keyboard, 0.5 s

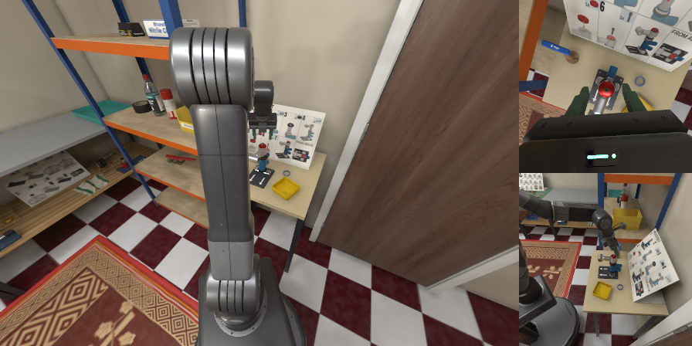R 12 401 689, 0 94 35, 100 0 -2, 58. Base. Camera 624, 0 67 74, 100 0 0

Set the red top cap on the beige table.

> f25 s1
